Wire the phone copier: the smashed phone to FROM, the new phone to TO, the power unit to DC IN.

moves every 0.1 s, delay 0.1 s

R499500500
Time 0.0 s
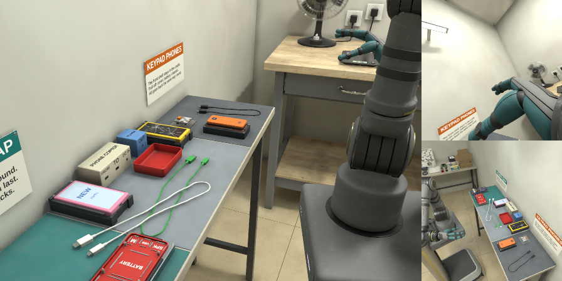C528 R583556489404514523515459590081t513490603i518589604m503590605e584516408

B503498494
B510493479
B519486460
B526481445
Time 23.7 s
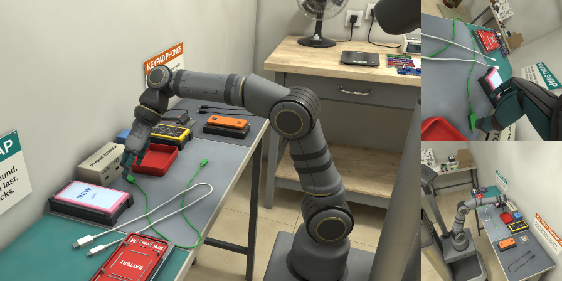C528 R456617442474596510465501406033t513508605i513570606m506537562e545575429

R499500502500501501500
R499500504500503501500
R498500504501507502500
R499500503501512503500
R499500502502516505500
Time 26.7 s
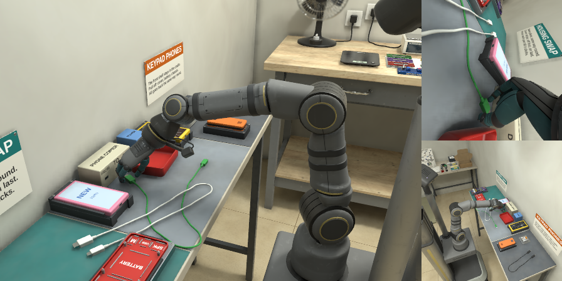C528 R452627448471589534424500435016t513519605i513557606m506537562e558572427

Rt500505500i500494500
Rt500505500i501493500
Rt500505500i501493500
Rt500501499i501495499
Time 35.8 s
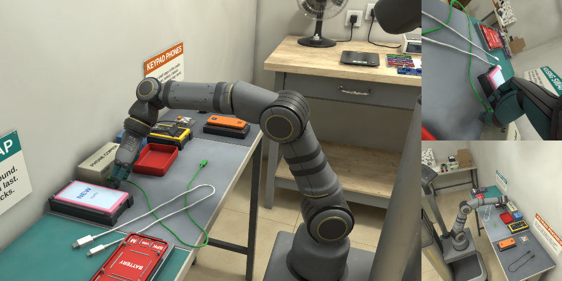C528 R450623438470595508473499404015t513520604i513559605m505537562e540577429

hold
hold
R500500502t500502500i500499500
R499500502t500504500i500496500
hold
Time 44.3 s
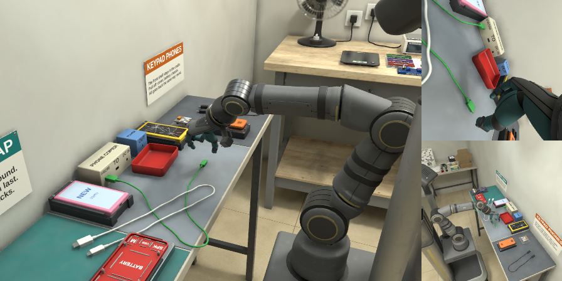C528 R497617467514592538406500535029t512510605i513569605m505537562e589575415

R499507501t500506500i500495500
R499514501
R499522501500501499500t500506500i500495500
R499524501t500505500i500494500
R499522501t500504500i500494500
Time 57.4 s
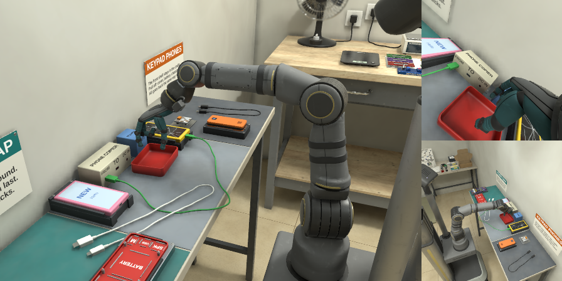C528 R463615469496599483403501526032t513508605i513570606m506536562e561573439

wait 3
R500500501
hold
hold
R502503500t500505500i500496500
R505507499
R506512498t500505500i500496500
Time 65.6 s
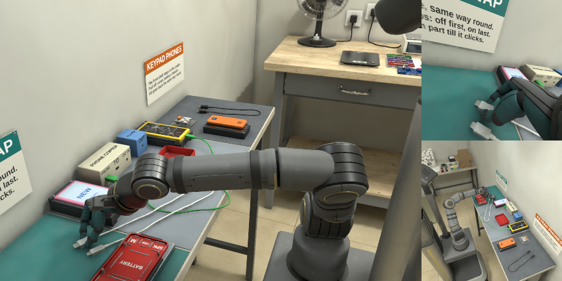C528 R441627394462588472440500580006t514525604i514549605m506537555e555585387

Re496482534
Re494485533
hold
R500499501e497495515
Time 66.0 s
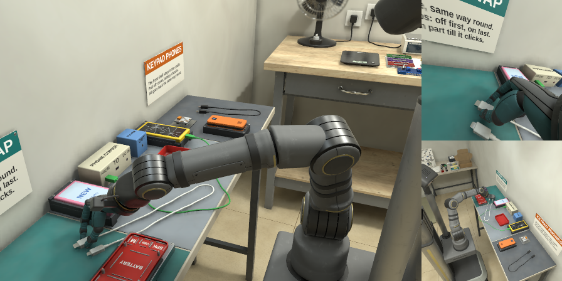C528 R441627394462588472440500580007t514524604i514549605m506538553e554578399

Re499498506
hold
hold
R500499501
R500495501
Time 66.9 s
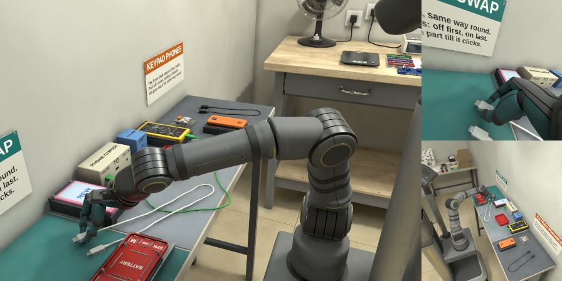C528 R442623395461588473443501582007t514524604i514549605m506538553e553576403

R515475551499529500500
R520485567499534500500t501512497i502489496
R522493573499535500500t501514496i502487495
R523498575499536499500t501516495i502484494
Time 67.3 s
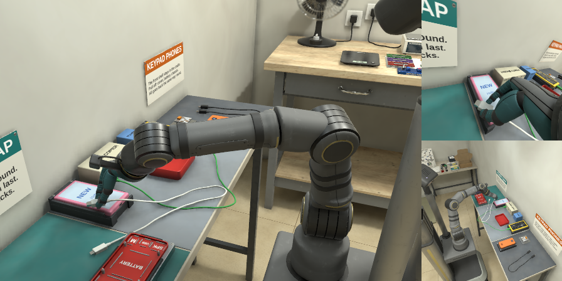C528 R447615412454588486473502596006t514525604i514549605m506538553e555576405

R522501575499535499500t501518494i502482492
R521506572499535500500t502520493i503480491e489506491
R519512566500533500500t502521492i503480490
R510518551500526500500t502518493i502483492
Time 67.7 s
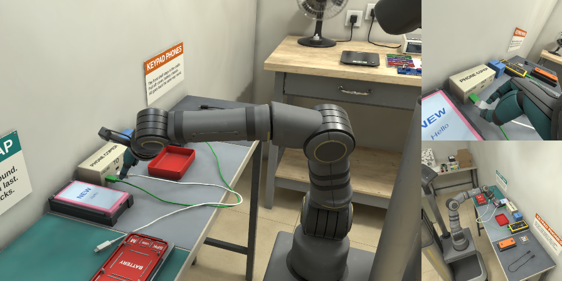C528 R453615435452588502509503599006t513525604i514549605m506538553e554576405

R499520535500518500500t503520492i504481491
R491517520500509500500t502514496i503487495
R489510511t501508498i502491497
R492504505
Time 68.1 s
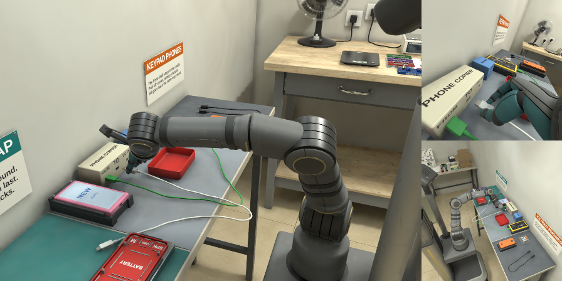C528 R455621449454588514534504594006t514525604i513549605m506538553e546579401

R496501502500500500500
hold
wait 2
R498499502500500499500
R496499504501500498500
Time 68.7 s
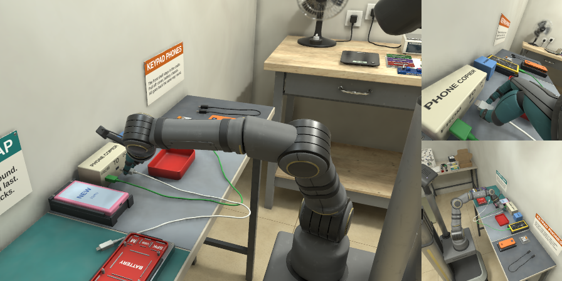C528 R453622450454588514535503594007t514524604i514549605m506538553e544581400

R494500505
R494500504
R495500503
R496499502
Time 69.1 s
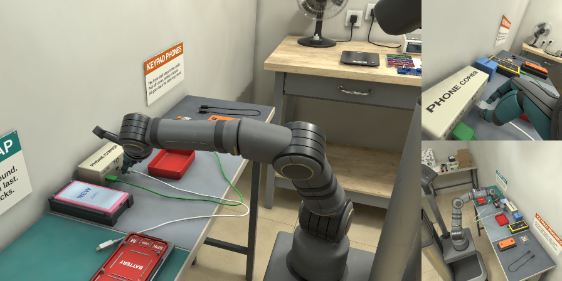C528 R451622451456588515535502594007t514524604i514549605m506538553e541582400

R497500500
R497500499
R497500498t501512497i501489496
R496500498t502515496i502487495
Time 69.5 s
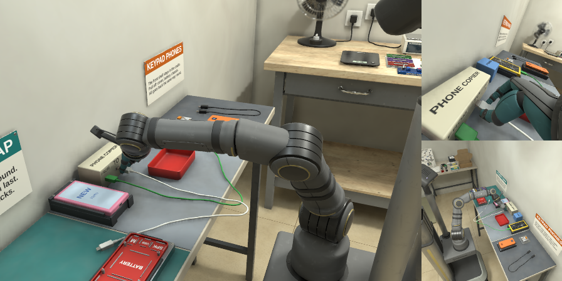C528 R450622451456588515535502594007t514524604i514549605m506538553e540583400

R496500501t501517495i502485494
R497501503t501518494i503483493
R498501504t502520492i504480491
R498501503t503521492i504479490
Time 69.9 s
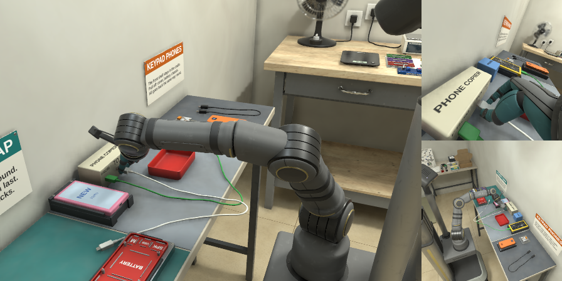C528 R450622451456589515535502594006t514525604i513549605m506538553e539583400

hold
hold
hold
R497500502500502500500
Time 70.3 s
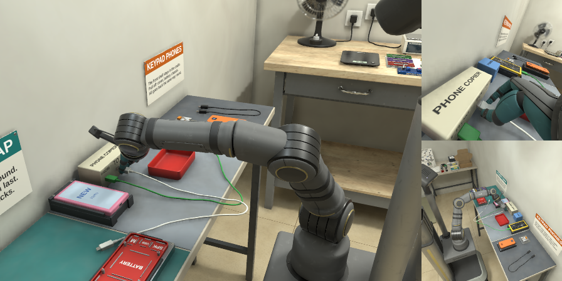C528 R450622451456588515535502594005t513526604i514549605m506538553e539583400

R495500502500504500500
R493500502500506500500
R492501501499507500500
hold
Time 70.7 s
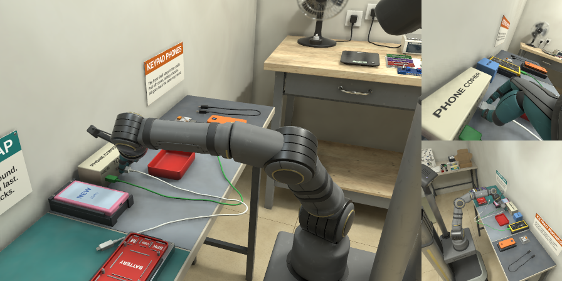C528 R449622452456589516538502593005t511526604i514549605m506538553e537584400

Rt508520492
hold
hold
R494501502500503500500t509525489i505473486
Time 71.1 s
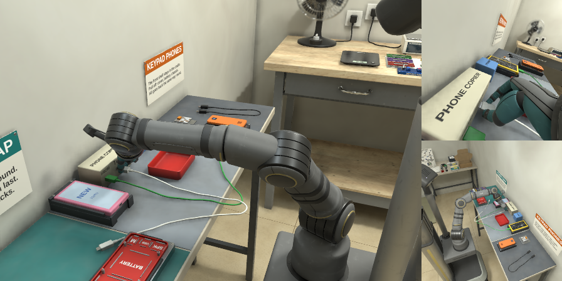C528 R448622452458589518543502590004t510527603i514550605m506538553e535586400

R492502502500506500500i505472485
R490502502500507501500t510526488i506472485
R490503502500507501500
Rt506526489i506472485
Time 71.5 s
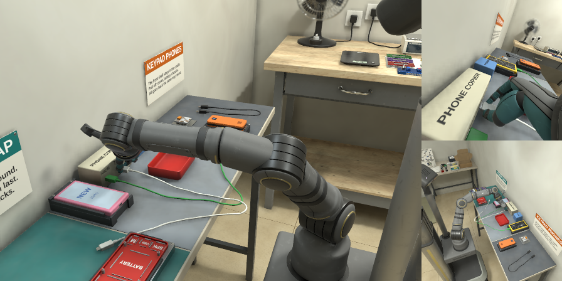C528 R448622452459589520547502588004t509527603i513550605m506538553e532588400

R494502503
hold
hold
hold
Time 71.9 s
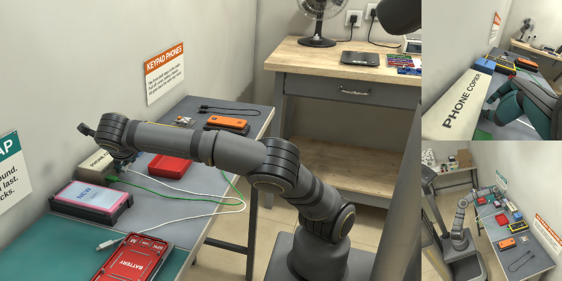C528 R447622452459589522551502586004t508528603i513550605m506538553e530589400

R497502502t507520493i504478490
R498501501t502507498i501492497
R500500501t500499500i500501500
R501500501t500499500i500501500
R503499500t500498500i500501500
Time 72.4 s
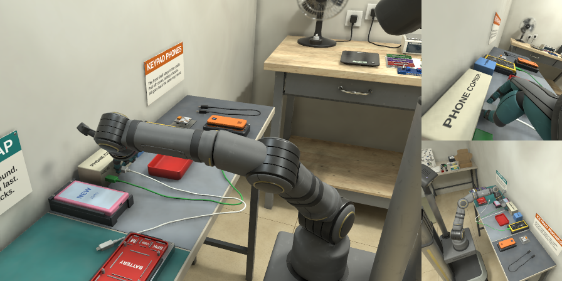C528 R447622452459589522551503586005t507527603i513552605m506538553e530589400

R506497499t501498500i500501500
R509494497t501495500i500506500m500500501
R512493497t503491501i500510500m500501503
R512494497t504493501i500508500m500499505
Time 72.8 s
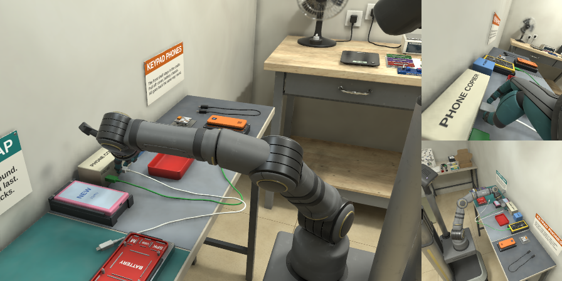C528 R448622451459588522551503586009t507524603i513553606m506538553e532588400

R510495498t504496501m500500505
R506497499m499500505
Rm499499504
Rm500499503
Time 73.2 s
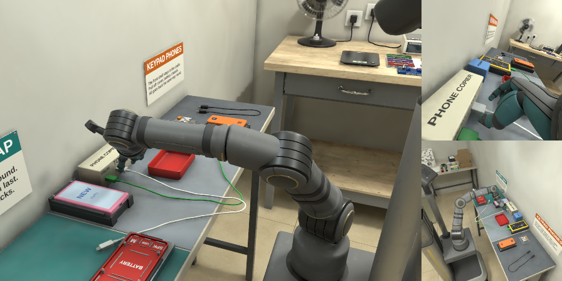C528 R452619450459588522551502586020t512517604i513562606m505538559e536586399

Rm500499502
Rt501500500
R500499500t501497500i500502500
R500496497500498499500t501493500i500506500
R501493491500496499500t500494500
R501492479500488498500
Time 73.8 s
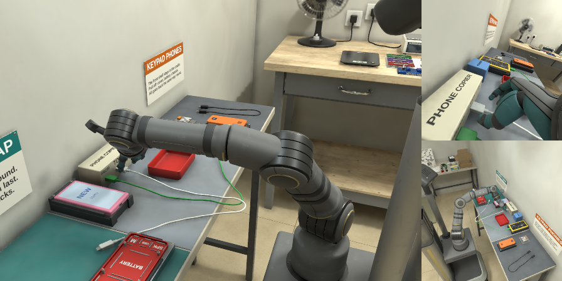C528 R452619450459589522551502586022t513515604i513563606m505537562e536585399

R502493466499481497500
R502495452499474496500
R503497444499470495500
R503498440499467495500
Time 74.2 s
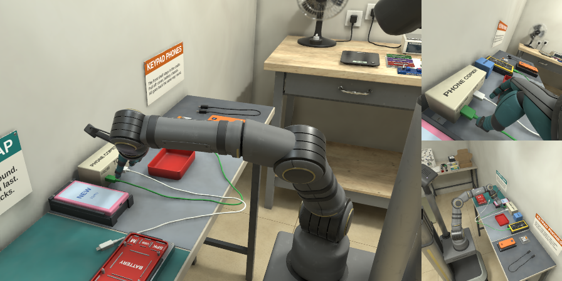C528 R452617439458590513534501594029t513511604i513568606m505537562e543582399

R503499439500466495500
R502499439500466495500
R502499438501467495500
R501498439501467495500
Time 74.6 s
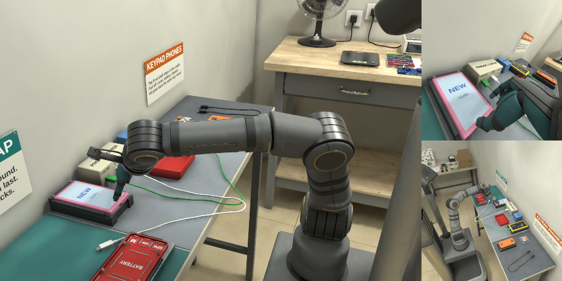C528 R453616420461592499500501600029t513511604i513568606m505537562e553577402

R502499441502468495500
R501500447502471496500
R501500456501476497500
R501502470500484498500
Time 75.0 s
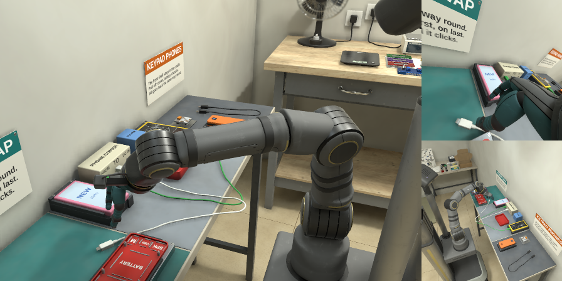C528 R454616399470594488462500592029t513511604i513568606m505537562e556576404

R501503482500491499500
R500504492
R500502497
hold
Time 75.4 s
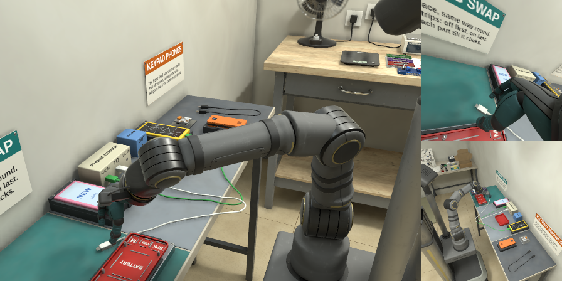C528 R454617388474595483445500584029t513511604i513568606m505537562e556576403

hold
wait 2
R498503504500499500500t500506500i500495500
R497507507500498500500
R495513511500497500500i500495500
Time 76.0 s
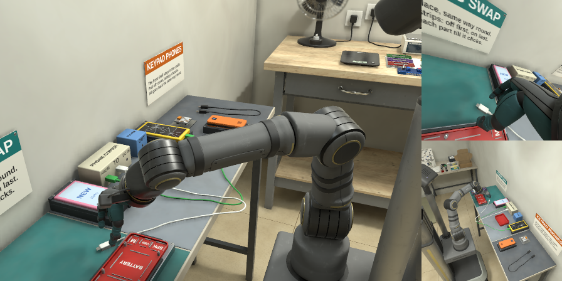C528 R454618388474595483445500583028t513511604i513567606m505537562e556576403

R495517513499497500500t500504500i500494500
R495519511t500504500i500494500
R497518508i500494500
R499515504500499500500t500504500i500494500
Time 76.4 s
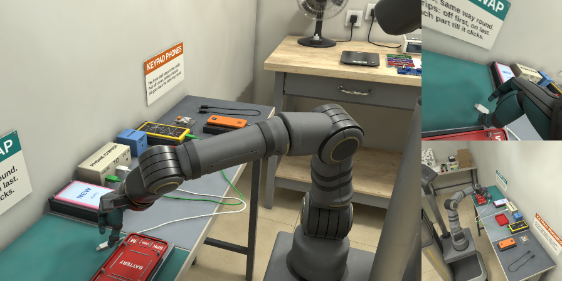C528 R453624391475595482442500581017t513518604i513559606m505537562e556575405

R500510502t500504500i500494500
R500505501t500504500i500494500
Rt500504500i500493500
Rt500504500i501493500
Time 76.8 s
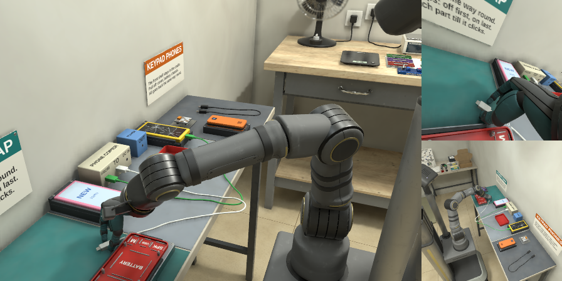C528 R452627392475595482441500581009t513522604i513552606m505537562e556575405

Rt500504500i501493500
Rt500504500i501493499
Rt500504499i501493498
Rt501512496i502486494m500500498
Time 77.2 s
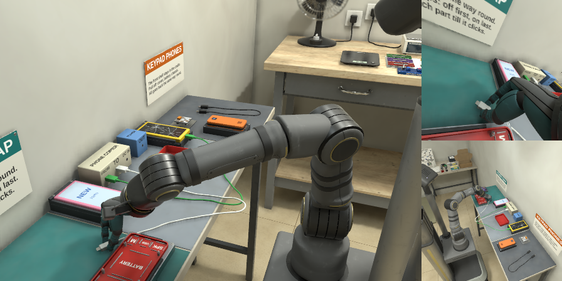C528 R452627392475595482441500581004t513525605i514547606m505537562e556575405

Rt502520492i504480490m500500497
Rt501516495i502486494
Rt501510497i502492497m500500497
hold
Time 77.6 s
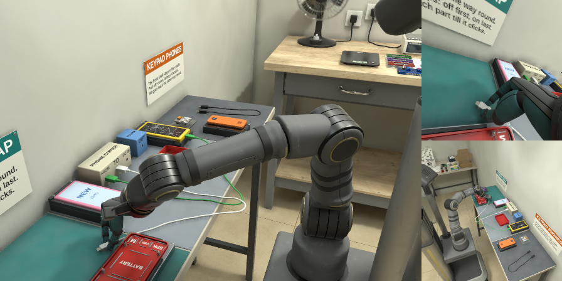C528 R452627392475595482441500581003t513525604i514545606m505537559e556575405

R500499501m500500497
R500495501i501490496
R500490501500501500500
R501485502500507500500m500500498
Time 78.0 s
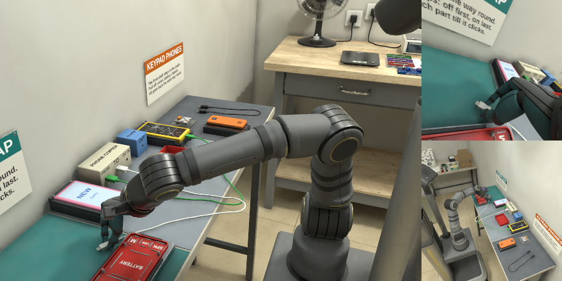C528 R452627392475595482441500581003t513526604i514546606m505537556e556575405

R502482504499514500500
R507482511499522500500
R513484517499528500500m500501498e499505485
R518488524499532500500
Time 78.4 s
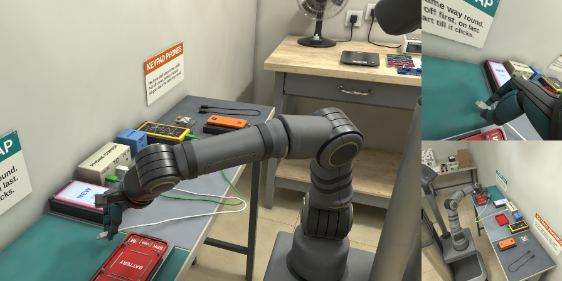C528 R454621394472595486456501590003t513525604i514546606m505537555e555576403

R520493526499534500500t501511497i502489496
R521497528499535500500t501513496i502487495
R521500528499534500500t502515496i503485494
R520502528499533500500t502517494i503483492
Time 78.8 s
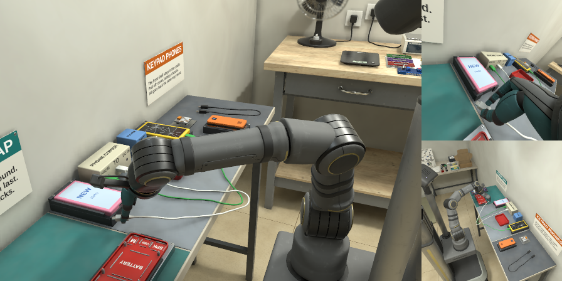C528 R460618401468595495490502599004t513525604i514546606m505538553e555578399

R517503527499531500500t503519493i503481491
R509507522499525500500t504520492i501479489
R499509517499517500500t504514496i501486494
R491508512500509500500t503509498i501491497m500500499
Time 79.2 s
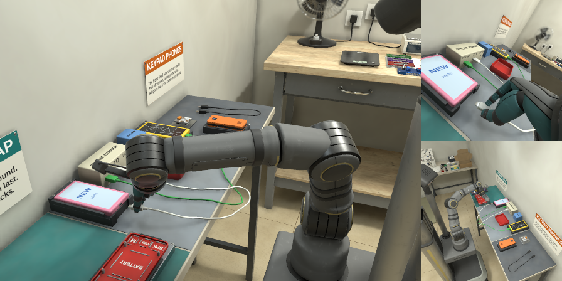C528 R466619411468595506527503596003t512526604i514545605m505538553e553579396

R489505508
R492502504
R496501502
hold
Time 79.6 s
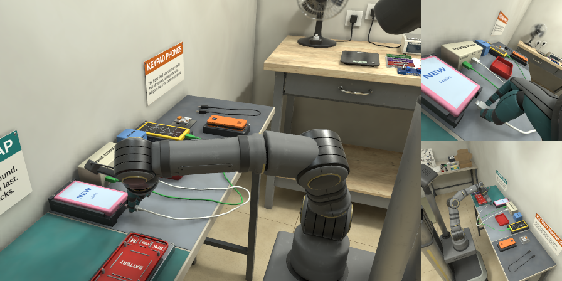C528 R463622414469595508534503594004t513525604i513546606m505538552e549582394

hold
hold
R498499502501501498500
R496498502502502497500
R494499502502502497500
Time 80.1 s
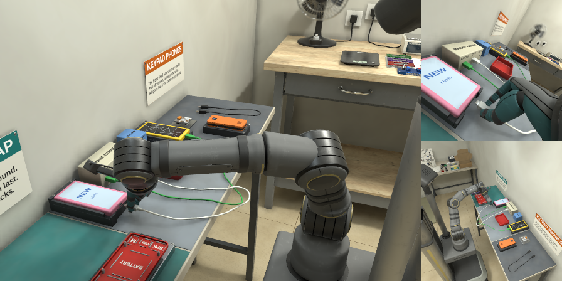C528 R462622414470595509535502594004t514525604i513546606m505538552e548582393

R495499502
R496499502
R497499502
R497500501
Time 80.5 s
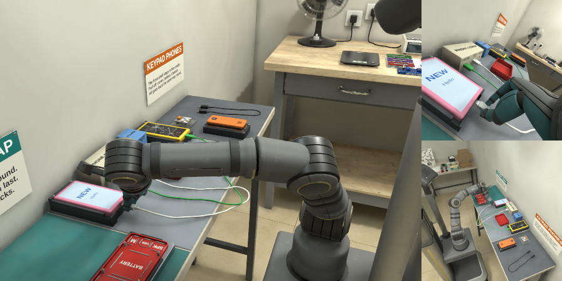C528 R461622414472595511536500593004t514525604i513546606m505538552e545585392

R497500499
R497500498
hold
R498500501
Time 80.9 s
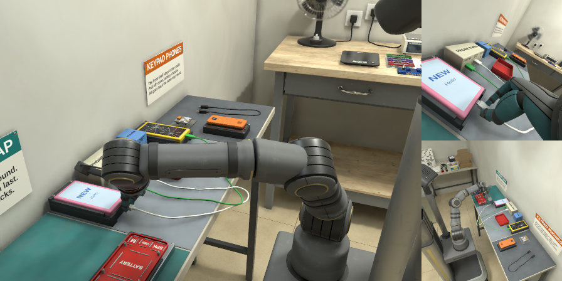C528 R460622414472595511536500593004t514526604i513546606m505538552e544585392

R498500504
hold
R498500503t500511496i502488495
Rt502514496i503486494
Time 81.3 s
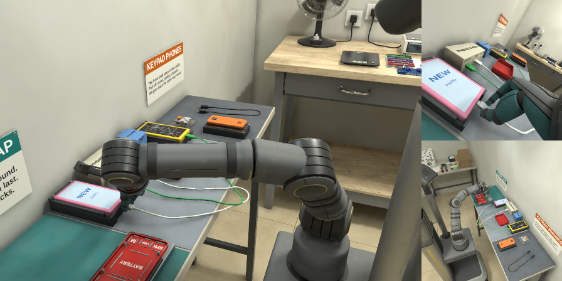C528 R459622414472595511536500593004t513526604i513546606m505538552e543585392

Rt502516495i503484493
Rt503517494i503482492
Rt503519493i502479490
Ri502478489
